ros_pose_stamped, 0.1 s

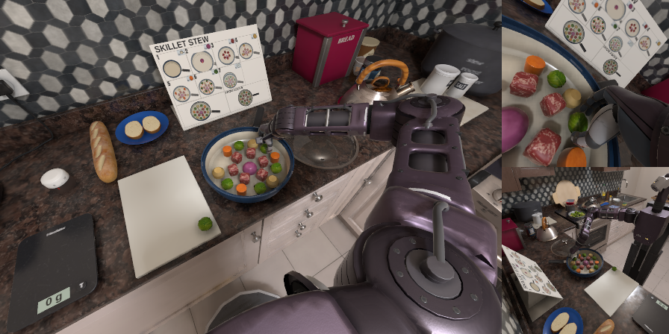R 516 -327 36, 0 0 -100, 98 -17 0, 36, tips 13 15 104, 20 63 105, 6 64 105, -9 35 47, -18 35 43. Base. Camera 116 -41 541, 54 -30 -79, -50 -87 0
pose: {position: {x: 0.5164, y: -0.3269, z: 0.0365}, orientation: {x: 0.766, y: 0.642, z: 0.002, w: 0.000}}
gripper: {position: 0.0361}
thumb: {thumb_x: 0.0126, thumb_y: 0.0146, thumb_z: 0.1042}
index: {index_x: 0.0198, index_y: 0.0632, index_z: 0.1052}
middle: {middle_x: 0.0060, middle_y: 0.0635, middle_z: 0.1050}
ring: {ring_x: -0.0087, ring_y: 0.0351, ring_z: 0.0469}
little: {little_x: -0.0182, little_y: 0.0346, little_z: 0.0427}
base: {forward: 0.0000, left: 0.0000, turn_left: 0.000}

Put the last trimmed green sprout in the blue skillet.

pose: {position: {x: 0.5133, y: -0.3216, z: 0.0730}, orientation: {x: 0.755, y: 0.656, z: 0.000, w: 0.000}}
gripper: {position: 0.0364}
thumb: {thumb_x: 0.0127, thumb_y: 0.0144, thumb_z: 0.1042}
index: {index_x: 0.0198, index_y: 0.0642, index_z: 0.1052}
middle: {middle_x: 0.0051, middle_y: 0.0640, middle_z: 0.1049}
ring: {ring_x: -0.0087, ring_y: 0.0346, ring_z: 0.0499}
little: {little_x: -0.0182, little_y: 0.0342, little_z: 0.0452}
